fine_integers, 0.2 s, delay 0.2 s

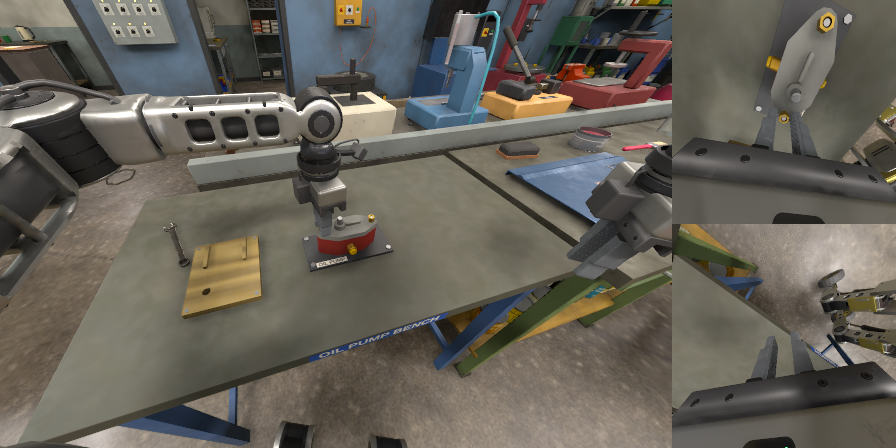R 350 -310 143, 0 0 -100, -96 27 0, 20. L 445 74 80, 0 0 -100, -86 -52 0, 20. Base. Head 7 43. Camera 122 9 392, 72 8 -69, 11 -99 0
34963,-30996,14324,-18922,25074,63,2021,44452,7359,8046,27343,-15468,-44,2021,0,0,0,1145,7551

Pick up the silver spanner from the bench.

34963,-30995,14324,-18949,25055,62,2021,44502,7892,11721,27550,-15104,-49,2021,10,8,2,1138,7549
